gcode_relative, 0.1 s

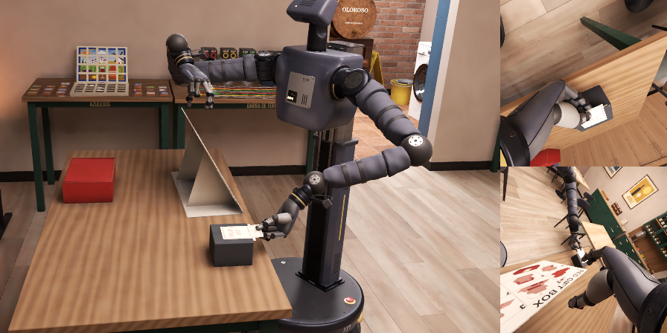R 497 -102 349, 13 15 -98, -8 99 14, 83, tips 15 -3 125, 24 96 126, 6 96 125, -10 41 66, -22 39 60. L 579 306 77, 97 -25 -5, 5 -1 100, 0, tips 15 -38 125, 24 -51 126, 6 -52 126, -10 -40 66, -21 -39 60. Base. Camera 1565 1301 790, -64 -68 -35, -74 67 5

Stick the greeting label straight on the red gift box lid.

T2 G91 G1 X0.8 Y0.5 Z1.6 A0.8 B0.7 C0.4 S0.0
T2 M100 (ring) 0.0 1.0 -1.0
